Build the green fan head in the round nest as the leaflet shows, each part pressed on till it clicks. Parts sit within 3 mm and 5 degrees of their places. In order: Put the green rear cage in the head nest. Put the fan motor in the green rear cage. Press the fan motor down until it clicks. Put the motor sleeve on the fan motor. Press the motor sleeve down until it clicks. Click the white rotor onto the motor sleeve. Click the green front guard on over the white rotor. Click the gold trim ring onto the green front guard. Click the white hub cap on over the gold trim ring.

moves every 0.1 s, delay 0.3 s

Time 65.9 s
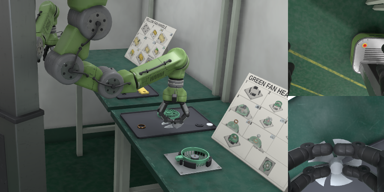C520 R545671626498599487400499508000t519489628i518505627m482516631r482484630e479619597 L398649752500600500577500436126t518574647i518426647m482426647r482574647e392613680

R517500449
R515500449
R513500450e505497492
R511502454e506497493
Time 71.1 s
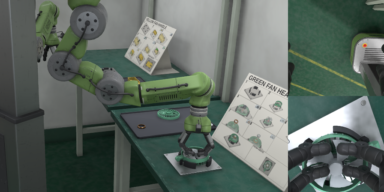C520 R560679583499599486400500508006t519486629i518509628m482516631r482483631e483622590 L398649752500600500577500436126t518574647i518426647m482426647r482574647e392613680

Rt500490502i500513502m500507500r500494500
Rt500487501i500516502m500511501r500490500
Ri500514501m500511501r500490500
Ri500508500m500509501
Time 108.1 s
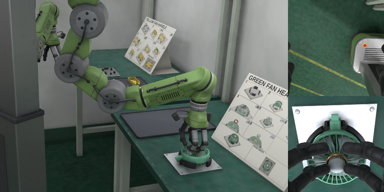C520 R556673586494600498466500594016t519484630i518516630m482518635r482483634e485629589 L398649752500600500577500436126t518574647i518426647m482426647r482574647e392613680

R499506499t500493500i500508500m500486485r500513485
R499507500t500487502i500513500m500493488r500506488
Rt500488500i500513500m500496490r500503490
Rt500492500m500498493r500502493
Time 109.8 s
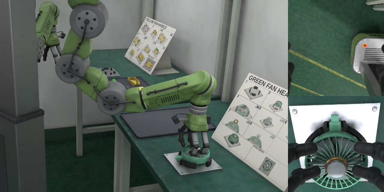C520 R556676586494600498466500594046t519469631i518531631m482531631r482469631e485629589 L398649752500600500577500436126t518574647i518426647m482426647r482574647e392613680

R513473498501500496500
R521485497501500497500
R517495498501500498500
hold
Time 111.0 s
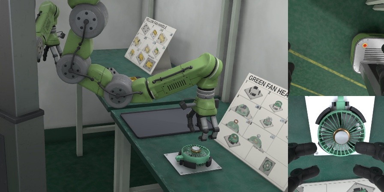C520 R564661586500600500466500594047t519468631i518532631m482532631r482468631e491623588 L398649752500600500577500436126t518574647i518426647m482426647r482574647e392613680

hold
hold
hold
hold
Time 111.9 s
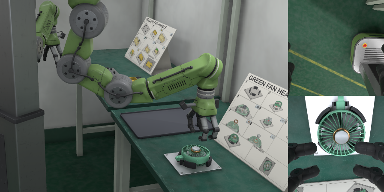C520 R564661586500600500466500594047t519468631i518532631m482532631r482468631e491623588 L399649752500600500577500436126t518574647i518426647m482426647r482574647e392613680

done
